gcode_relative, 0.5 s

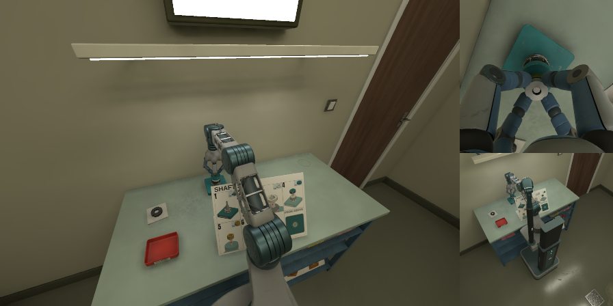R 712 -4 130, -1 0 -100, -97 23 0, 26, tips 0 -23 156, 23 0 157, 0 23 157, -22 0 157. Base. Camera 24 135 728, 79 -26 -56, -32 -95 0

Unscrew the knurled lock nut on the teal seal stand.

G91 G1 X-0.6 Y0.4 Z-0.5 A0.0 B0.0 C-3.6 S37.1
M100 (thumb) 0.0 -24.6 9.7
M100 (index) 35.2 0.0 16.9
M100 (middle) 0.0 34.4 16.5
M100 (ring) -34.3 0.0 16.6
